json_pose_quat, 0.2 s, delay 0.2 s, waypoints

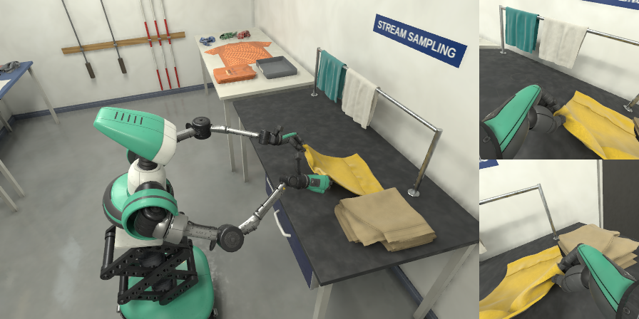R 827 -106 919, 60 55 -58, 73 -67 12, 0, tips 15 39 125, 21 50 125, 4 48 126, -13 47 122, -28 49 109. L 835 131 921, 60 -55 -58, -73 -67 -13, 0, tips 14 -40 124, 22 -51 126, 4 -47 126, -13 -47 122, -28 -49 109. Base. Camera 267 -970 1830, 16 77 -62, 96 -25 -7
{"right": {"position": [0.827, -0.106, 0.919], "rotation": [0.135, -0.801, -0.385, -0.439], "gripper": 0.000, "thumb": [0.015, 0.039, 0.125], "index": [0.021, 0.050, 0.125], "middle": [0.004, 0.048, 0.126], "ring": [-0.013, 0.047, 0.122], "little": [-0.028, 0.049, 0.109]}, "left": {"position": [0.835, 0.131, 0.921], "rotation": [0.132, 0.801, -0.384, 0.440], "gripper": 0.000, "thumb": [0.014, -0.040, 0.124], "index": [0.022, -0.051, 0.126], "middle": [0.004, -0.047, 0.126], "ring": [-0.013, -0.047, 0.122], "little": [-0.028, -0.049, 0.109]}, "base": [0.000, 0.000, 0.000]}

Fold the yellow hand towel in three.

{"right": {"position": [0.809, -0.106, 0.913], "rotation": [0.154, -0.823, -0.377, -0.395], "thumb": [0.021, 0.081, 0.099], "index": [0.018, 0.025, 0.113], "middle": [0.005, 0.036, 0.119], "little": [-0.028, 0.050, 0.109]}, "left": {"position": [0.816, 0.137, 0.914], "rotation": [0.149, 0.823, -0.378, 0.397], "thumb": [0.021, -0.079, 0.101], "index": [0.018, -0.026, 0.113], "middle": [0.005, -0.035, 0.119], "ring": [-0.013, -0.048, 0.122]}}
